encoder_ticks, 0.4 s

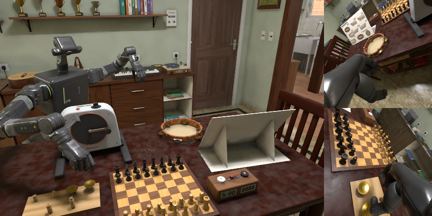R joints 88 60 -66 77 74 -66 12, 634 -421 880, 0 0 -100, 100 6 0, 33, tips 15 14 111, 16 80 113, 6 44 74, -10 40 65, -22 39 59. L joints 110 100 -64 124 108 -83 3, 344 382 1010, 0 0 -100, -91 42 0, 52, tips 15 -14 124, 21 -80 126, 4 -80 125, -13 -81 122, -28 -83 109. Torso joints 175. Base. Camera 1276 -905 1450, -46 80 -38, 87 49 -2
3051,2729,1298,2920,2885,1300,2182,33,15,14,111,16,80,113,6,44,74,-10,40,65,-22,39,59,3302,3186,1318,3459,3276,1104,2088,52,15,-14,124,21,-80,126,4,-80,125,-13,-81,122,-28,-83,109,175,0,0,2048

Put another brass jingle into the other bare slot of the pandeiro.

2985,2711,1292,2904,2861,1376,2186,33,15,14,109,16,80,111,6,44,75,-10,40,67,-22,39,60,3302,3186,1318,3459,3276,1104,2088,52,15,-13,124,21,-80,126,4,-80,125,-13,-81,122,-28,-83,109,175,0,0,2048
